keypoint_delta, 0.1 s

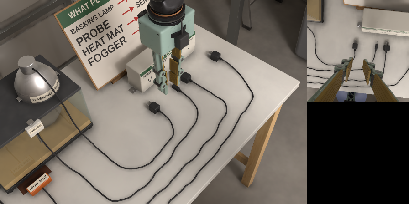R 1 780 677, 0 100 -2, 72 2 70, 36. Camera 943, -4 79 61, 100 6 0

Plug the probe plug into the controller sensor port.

R513526545499501506499499506
